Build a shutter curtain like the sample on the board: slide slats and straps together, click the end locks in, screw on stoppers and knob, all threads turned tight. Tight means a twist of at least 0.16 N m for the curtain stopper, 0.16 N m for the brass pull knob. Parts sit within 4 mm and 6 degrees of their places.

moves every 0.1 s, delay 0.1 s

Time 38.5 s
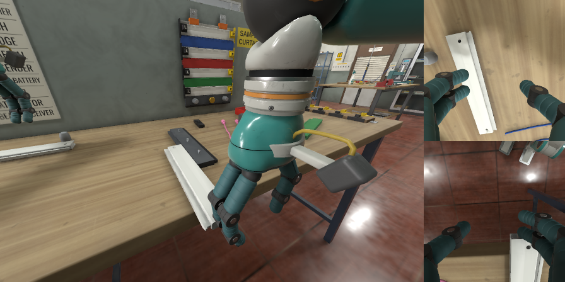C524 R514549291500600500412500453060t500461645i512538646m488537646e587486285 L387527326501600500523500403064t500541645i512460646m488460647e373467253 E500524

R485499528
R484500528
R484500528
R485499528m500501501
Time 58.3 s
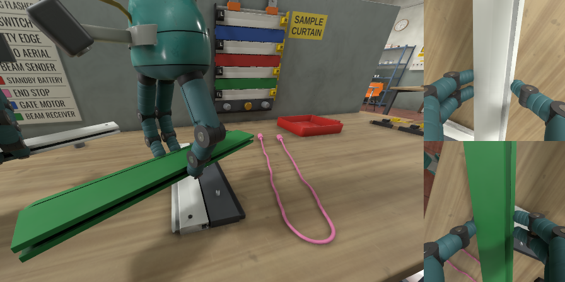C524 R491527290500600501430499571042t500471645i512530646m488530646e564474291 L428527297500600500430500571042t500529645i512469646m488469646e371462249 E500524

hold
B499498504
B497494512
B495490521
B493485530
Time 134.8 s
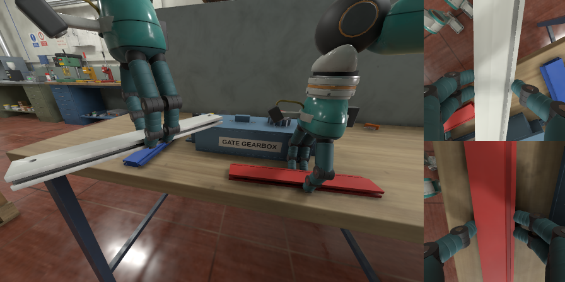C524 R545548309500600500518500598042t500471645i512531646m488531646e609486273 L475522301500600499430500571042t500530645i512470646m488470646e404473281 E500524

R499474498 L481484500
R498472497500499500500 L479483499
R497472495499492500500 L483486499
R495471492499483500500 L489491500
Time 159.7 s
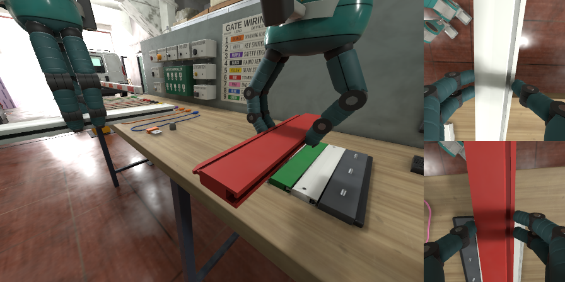C524 R518526297500600499430501571042t500471645i512530646m488530646e590477285 L446519301500600499430500571042t500530645i512471646m488470646e382470265 E500524

R453528498 L450511500
R454528499 L450512500
R455527499 L452512500
R459525498 L456510501501500500500
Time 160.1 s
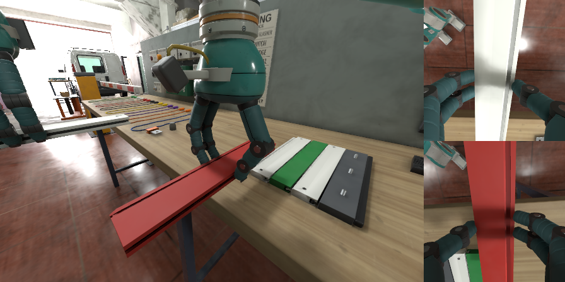C524 R500537297500600499430501571042t500471645i512530646m488530646e571485289 L427524300500600499430500571042t500530645i512471646m488470646e371468249 E500524

R469518498 L467507501
R480511499 L479504500
R490506500 L491502500
hold
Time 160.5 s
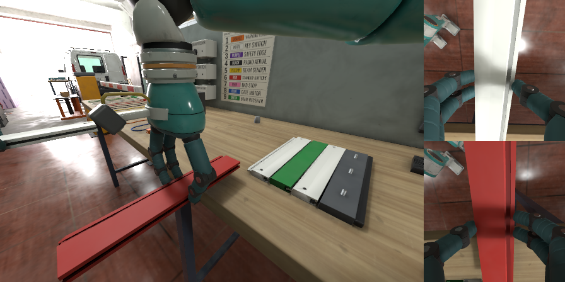C524 R488544296500600500430501571042t500471645i512530646m488530646e561488290 L414526301500600500430500571042t500530645i512471646m488470646e368466242 E500524

Ri500480495m500477492
hold
R501500500
R506503499499501502500
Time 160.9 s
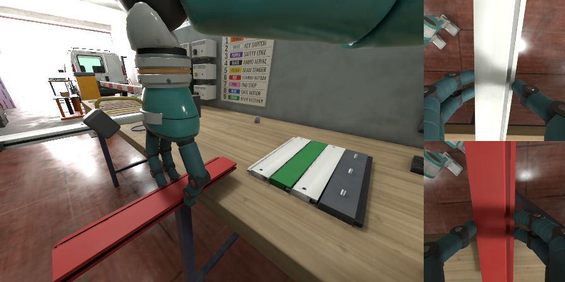C524 R488544296500600500430500571042t500470645i512530646m488530645e561488290 L414527301500600500430500571042t500530645i512471646m488470646e368466242 E500524

R511507499499501504500
R511509501499501503500
R508508502
R506505504
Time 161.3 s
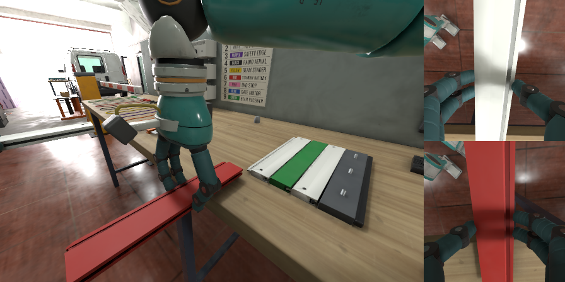C524 R492548296496600498431499572042t500470645i512530646m488530645e567490289 L414526301500600500430500571042t500530645i512471646m488470646e367466242 E500524

R505502506
R504500504
R502500501
hold
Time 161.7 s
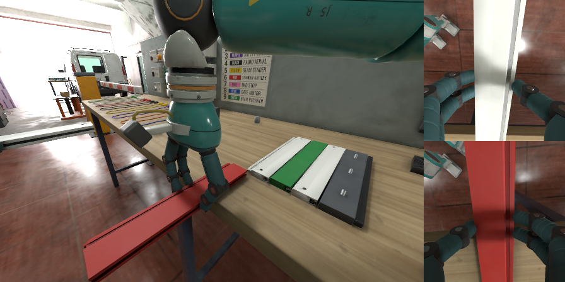C524 R493548298496600498431499572042t500470645i512530646m488530645e569490289 L414526301500600500430500571042t500530645i512471646m488470646e368466242 E500524

hold
R502500503
R505500505
R507500507
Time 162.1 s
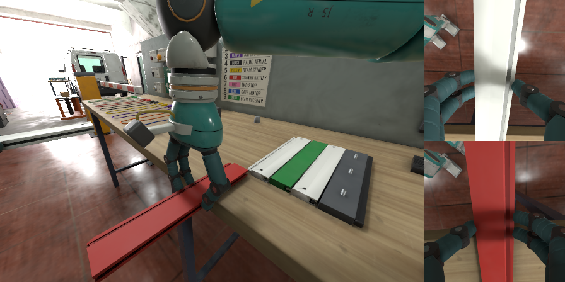C524 R495548299496600498431499572042t500470645i512530646m488530645e569490288 L414527301500600500430500571042t500530645i512471646m488470646e368466242 E500524

R508500508
R509500509
R510500508
R506499505 Li500521494
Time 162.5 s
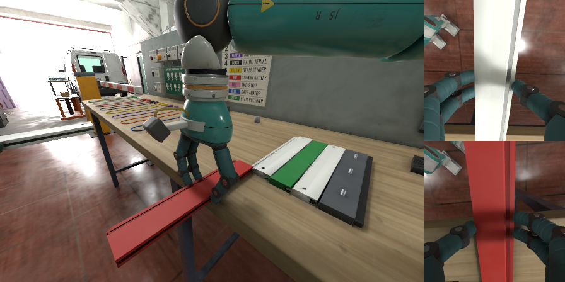C524 R498548303496600498431499572042t500470645i512530646m488530645e573490288 L414527301500600500430500571042t500530645i512471646m488470646e368466242 E500524

hold
hold
R500500500
R501500501
R507500506
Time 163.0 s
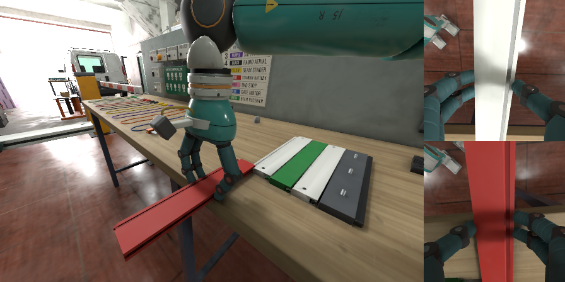C524 R499548303496600498431499572042t500470645i512530646m488530645e573490288 L414527301500600500430500571042t500530645i512471646m488470646e368466242 E500524

R514500513500501499500
R518501517
R519502518
R520501519
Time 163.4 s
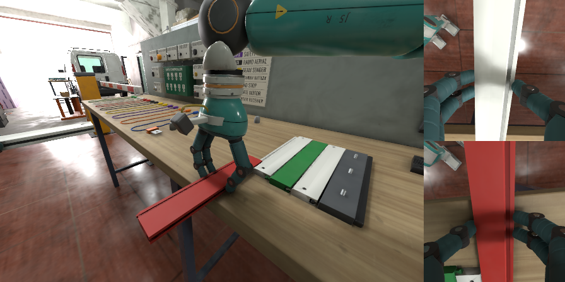C524 R506549310497600498431499573042t500470645i512530646m488530645e577489287 L414527301500600500430500571042t500530645i512471646m488470646e368466242 E500524

R519501518
R517501516
R513501513
R508501508
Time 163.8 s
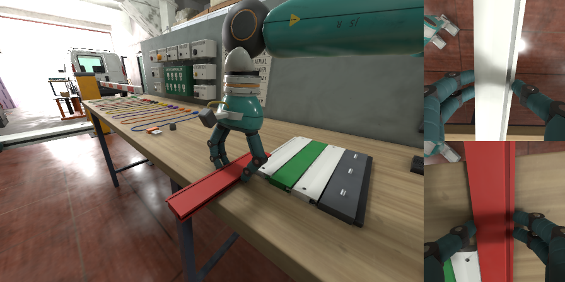C524 R513549317497600498431499573042t500470645i512530646m488530645e581488287 L414527301500600500430500571042t500530645i512471646m488470646e368466242 E500524

R503501502500500500500
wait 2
R500500500t500514496i500490498m500489497
R500499500t500499500i500499500m500499500
Rt500498500i500501500m500501500
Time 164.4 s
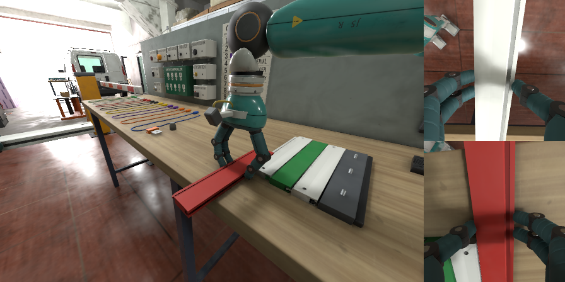C524 R514549318498600498431500573044t500470645i512531646m488531645e582488287 L414527301500600500430500571042t500530645i512471646m488470646e368466242 E500524

R499498499t500498500i500503500m500502500
Rt500498500i500504500m500504500
Rt500493500i500507500m500507500
R500500500i500505500m500506501
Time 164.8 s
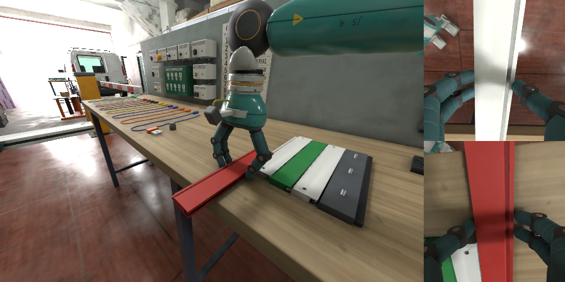C524 R514548317497600498431499573052t500466646i512534646m488534646e582487287 L414526301500600500430500571042t500530645i512471646m488470646e368466242 E500524

Rt500495500m500503501
Rm500501501
R499500499
R492500493500500499500
R483499484501500498500
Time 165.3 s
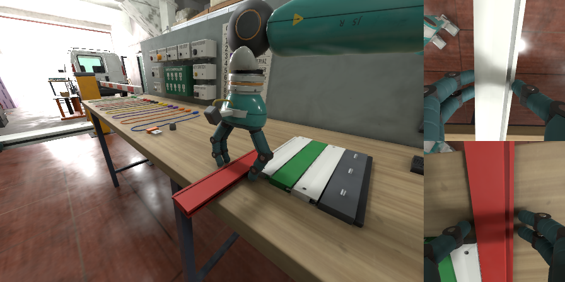C524 R513548316498600498431500573060t500461645i512537646m488538647e581487287 L414526301500600500430500571042t500530645i512471646m488470646e367466242 E500524

R473499475502500498500
R466500468
R462500464
R461500463
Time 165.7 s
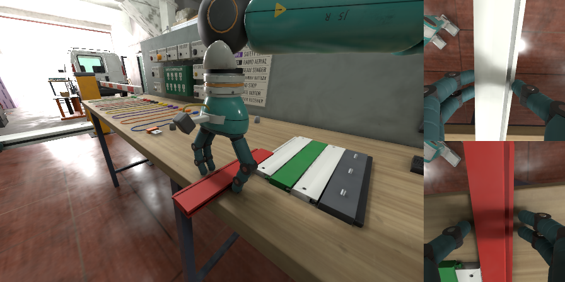C524 R499548303500600500431500573060t500461645i512537646m488538647e571489289 L414527301500600500430500571042t500530645i512471646m488470646e368466242 E500524

R462500464e466508502
R465500466e467508500
R475500471500500500500
R488500476
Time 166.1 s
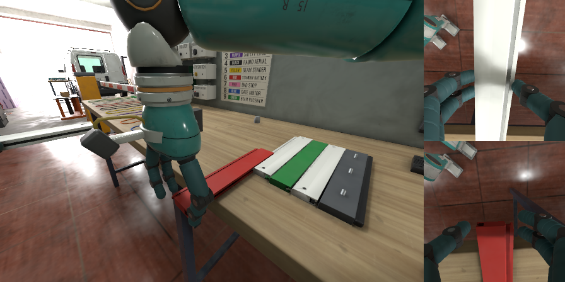C524 R485548290500600500431500573060t500461645i512537646m488538647e558491289 L414526301500600500430500571042t500530645i512471646m488470646e368466242 E500524

R504501478
R517502481
R521502492500500500500
R519500503
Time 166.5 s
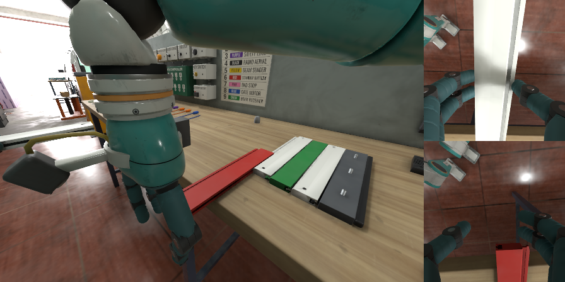C524 R489549281500600500431499573060t500461645i512537646m488538647e562492289 L414527301500600500430500571042t500530645i512471646m488470646e367466242 E500524

R517499511
R517500515
R520500519
R523500522
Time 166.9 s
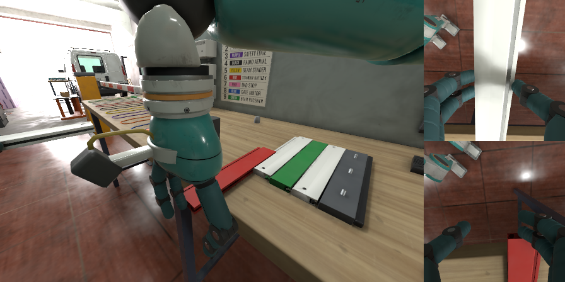C524 R496549286500600500431500573060t500461645i512537646m488538647e571491288 L414527301500600500430500571042t500530645i512471646m488470646e368466242 E500524

R524499523
R524499522
R524500522
R524500523
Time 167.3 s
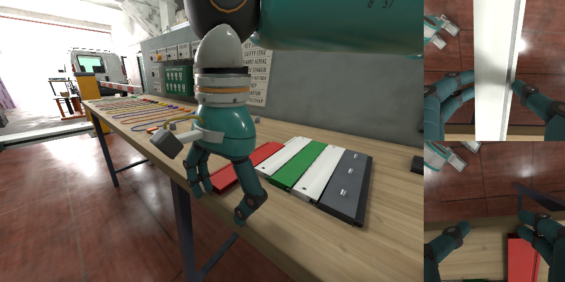C524 R508548297500600500431500573060t500461645i512537646m488538647e581489287 L414527301500600500430500571042t500530645i512471646m488470646e368466242 E500524

R523500523
R522500521
R518500517
R513500513
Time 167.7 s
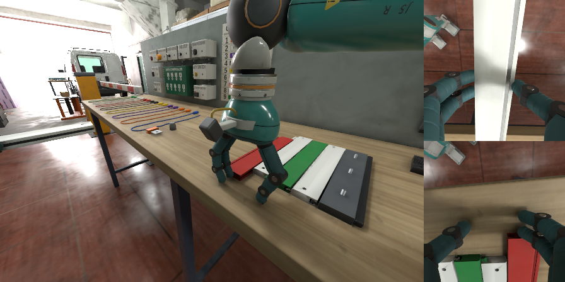C524 R517548306500600500431500573060t500461645i512537646m488538647e588487285 L414527301500600500430500571042t500530645i512471646m488470646e367466242 E500524

R509500509
R508499507
hold
R501500501
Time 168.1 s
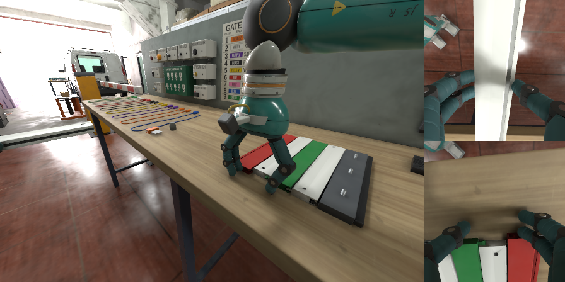C524 R520548309500600500431500573060t500461645i512537646m488538647e590487284 L414526301500600500430500571042t500530645i512471646m488470646e368466242 E500524

hold
hold
R497490498
R496481496500501500500
R499483498500508500500
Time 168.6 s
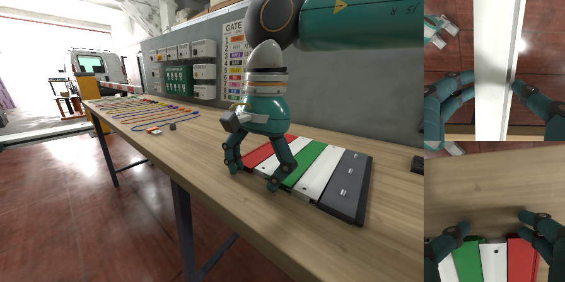C524 R519544309500600501432499573060t500461645i512537646m488538647e589484285 L414526301500600500430500571042t500530645i512471646m488470646e368466242 E500524

R503489501500519500500
R509493506500532500500
R514497510500543500500
R516499511500548500500
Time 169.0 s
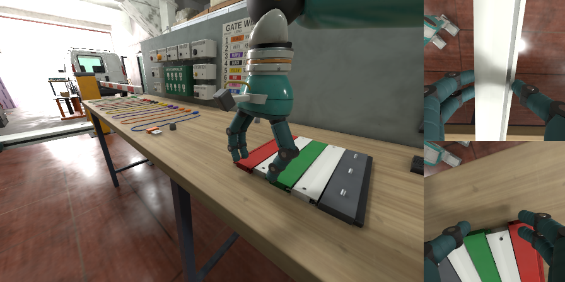C524 R522541310500600501462500593060t500461645i512537646m488538647e591483284 L414527301500600500430500571042t500530645i512471646m488470646e368466242 E500524

R516498511500550500500
R516498511500550500500
R516499511500550500500
R516498511500550500500e507505496
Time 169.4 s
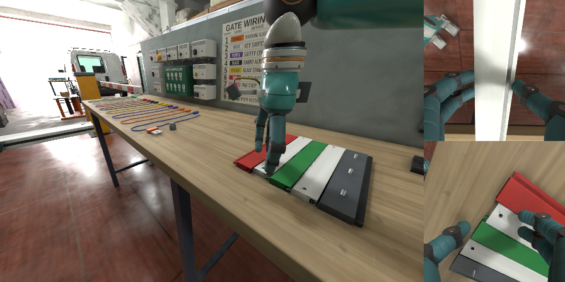C524 R529540315500600500536500593060t500461645i512537646m488538647e595484282 L414527301500600500430500571042t500530645i512471646m488470646e368466242 E500524

R516498512500550500500
R516499512500550500500
R516498511501550500500
R516498511501550499500
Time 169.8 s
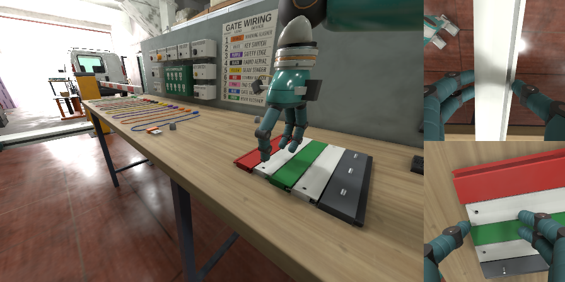C524 R537539321500600500594500534060t500461645i512537646m488538647e598485280 L414526301500600500430500571042t500530645i512471646m488470646e368466242 E500524

R516499511500550499500
R516499511500550500500
R516498511500550500500
R516499511500550500500
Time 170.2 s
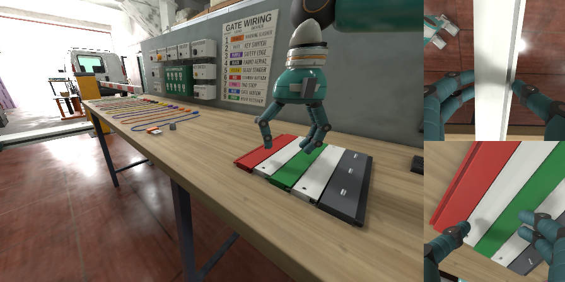C524 R544538326500600500591499459060t500461645i512537646m488538647e600485279 L414526301500600500430500571042t500530645i512471646m488470646e368466242 E500524

R516499512500550500500
R516500512500550500500
R516500511500550499500
R516500511500550499500
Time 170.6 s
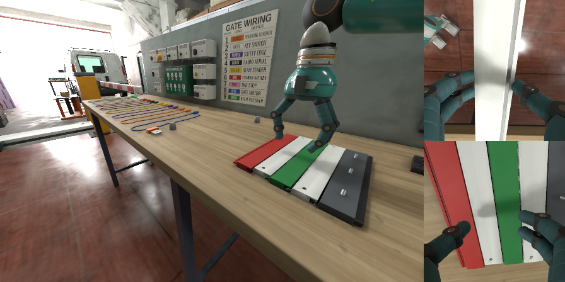C524 R550538330500600499546499411060t500461645i512537646m488538647e602486278 L414526301500600500430500571042t500530645i512471646m488470646e368466242 E500524

R516500511501549500500
R516501511501550500500
R516500511500550500500
R516500511499550500500
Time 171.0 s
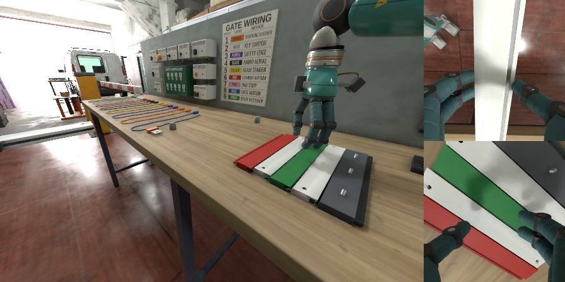C524 R558538335500600500472500404060t500461645i512537646m488538647e603487277 L414526301500600500430500571042t500530645i512471646m488470646e368466242 E500524

R516500511500550499500
R515500511500550499500
R516500511500550500500
R516501511500550500500
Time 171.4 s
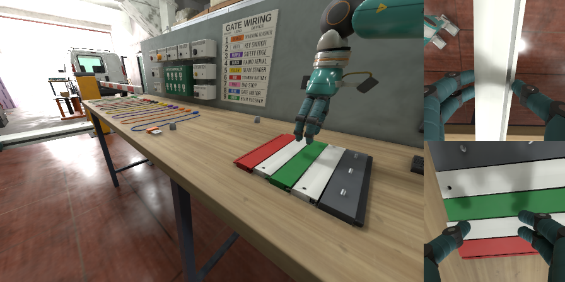C524 R566538341500600500409500458060t500461645i512537646m488538647e602487277 L414526301500600500430500571042t500530645i512471646m488470646e368466242 E500524

R516501512500549499500
R516500512500550499500
R515499511500550499500
R515500510500548500500
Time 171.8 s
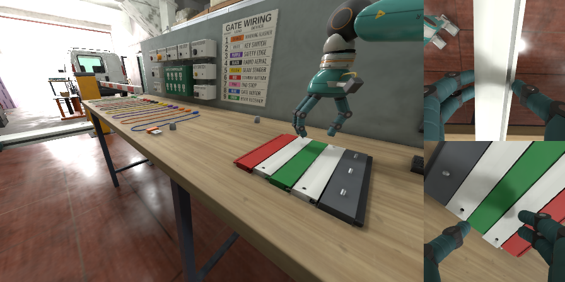C524 R572538346500600500403500523060t500461645i512537646m488538647e601487278 L414526301500600500430500571042t500530645i512471646m488470646e368466242 E500524

R513501510500543500500
R509504507500529499500
R505506504500516499500
hold
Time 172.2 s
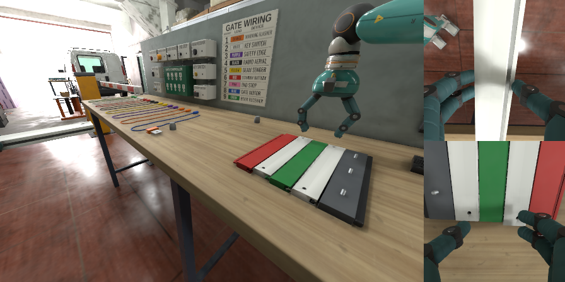C524 R577539349500600499429501570060t500461645i512537646m488538647e599487279 L414526301500600500430500571042t500530645i512471646m488470646e368466242 E500524

hold
R500500500501500500500
hold
R500500500500500500500
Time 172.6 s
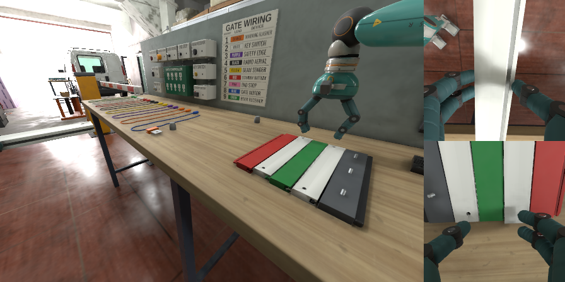C524 R577540350500600500431500573060t500461645i512537646m488538647e599488279 L414526301500600500430500571042t500530645i512471646m488470646e368466242 E500524

R501500500
R506503505
R513505510
R516506513
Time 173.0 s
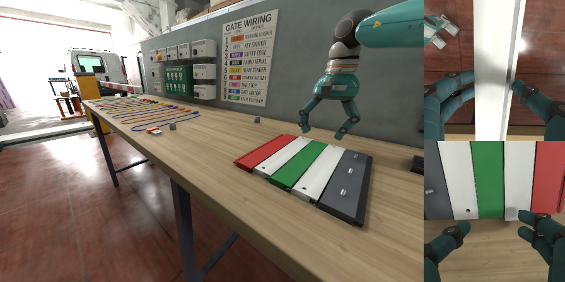C524 R580541352500600500431500573060t500461645i512537646m488538647e598487280 L414526301500600500430500571042t500530645i512471646m488470646e368466242 E500524

R515508514
R510512510500500500500
R504514504
R500512499
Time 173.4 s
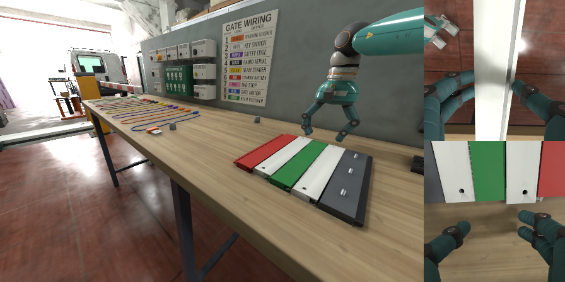C524 R585546356500600500431500573060t500461645i512537646m488538647e593487282 L414526301500600500430500571042t500530645i512471646m488470646e368466242 E500524

R497508496500500500500
R495503495
R494501494
hold
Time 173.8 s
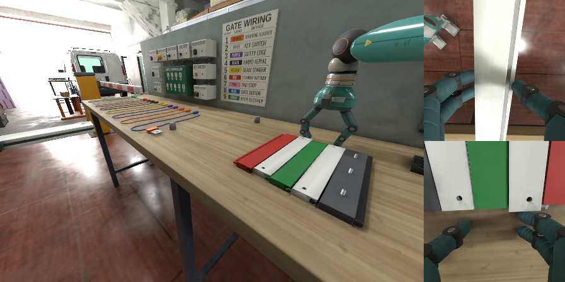C524 R583548354500600500431500573060t500461645i512537646m488538647e595489281 L414526301500600500430500571042t500530645i512471646m488470646e368466242 E500524

R499500499
hold
hold
R502491502 L509502499
R506481504t500504500i500496500m500496500 L520505499
